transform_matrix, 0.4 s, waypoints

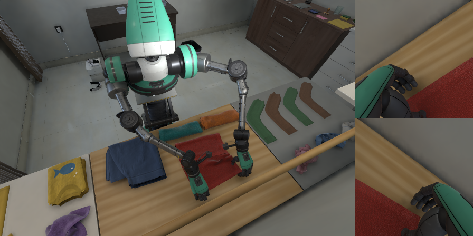R 684 67 837, -2 9 -100, 99 14 -1, 49, tips 15 15 125, 21 79 125, 4 78 125, -12 79 122, -28 81 109. L 652 294 836, -2 -10 -99, -99 -11 3, 48, tips 15 -15 124, 21 -78 125, 4 -79 126, -12 -79 121, -28 -81 110. Base. Camera 862 -130 1738, -57 20 -80, 32 95 1
right matrix: -0.134 0.991 -0.024 0.684 0.986 0.136 0.092 0.067 0.094 -0.011 -0.995 0.837; gripper: 0.049; thumb: 0.015 0.015 0.125; index: 0.021 0.079 0.125; middle: 0.004 0.078 0.125; ring: -0.012 0.079 0.122; little: -0.028 0.081 0.109
left matrix: 0.115 -0.993 -0.019 0.652 -0.988 -0.113 -0.101 0.294 0.098 0.030 -0.995 0.836; gripper: 0.048; thumb: 0.015 -0.015 0.124; index: 0.021 -0.078 0.125; middle: 0.004 -0.079 0.126; ring: -0.012 -0.079 0.121; little: -0.028 -0.081 0.110
base: 0.000 0.000 0.000

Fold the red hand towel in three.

right matrix: -0.107 0.994 -0.029 0.686 0.990 0.110 0.088 0.069 0.090 -0.019 -0.996 0.832; thumb: 0.015 0.014 0.124; index: 0.021 0.078 0.125; middle: 0.004 0.079 0.125; little: -0.027 0.081 0.109
left matrix: 0.111 -0.994 -0.008 0.653 -0.989 -0.109 -0.097 0.296 0.095 0.019 -0.995 0.833
